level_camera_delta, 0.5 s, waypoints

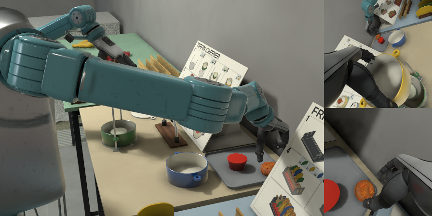R 291 547 958, 0 100 0, 90 0 44, 45, tips 15 5 124, 15 88 126, 6 43 74. L -169 389 1200, 0 100 0, -92 0 38, 96, tips 15 16 120, 21 -113 119, 4 -112 121. Base. Camera 614, -1 38 92, 100 4 0

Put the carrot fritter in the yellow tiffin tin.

R499530500500500500501t500500500i500500500m500500500 L497553500500500500500t499488503i499513504m501504501
